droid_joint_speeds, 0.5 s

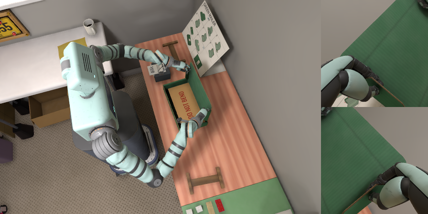R joints 27 39 -26 107 46 -51 29, 542 -144 1046, 42 24 -88, 76 44 48, 0, tips 7 37 102, 18 40 104, 5 51 107. L joints 26 39 -28 112 37 -55 42, 531 143 1045, 44 -20 -88, -80 36 -48, 0, tips 4 -37 102, 17 -41 104, 3 -49 105. Torso joints 367. Base. Camera 237 -520 2202, 6 39 -92, 96 -28 -5

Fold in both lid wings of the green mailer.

[-0.04, -0.05, 0.02, 0.04, -0.11, -0.02, 0.06, 1.00, 0.002, 0.000, -0.001, 0.000, 0.000, 0.000, 0.001, -0.003, -0.003, -0.03, -0.06, 0.01, 0.03, -0.11, -0.05, 0.06, 1.00, 0.007, 0.001, -0.001, 0.000, 0.007, -0.003, -0.001, -0.005, 0.005, 0.000, 0.000, 0.000, 0.000]
